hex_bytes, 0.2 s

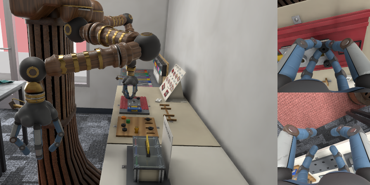R -326 445 729, 0 100 0, 93 0 37, 60, tips 0 -40 179, 40 0 179, 0 40 179, -40 0 179. L -43 587 1816, 0 100 0, -59 0 81, 22, tips 0 20 179, 20 0 178, 0 -21 179, -21 -1 178. Base. Camera 644, 2 29 96, 100 -5 0

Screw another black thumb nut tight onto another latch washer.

800800800800800800B1C8008008008008008008008008008008008007FE8048008018068B2F68800800800800800800800800800800800800800800800
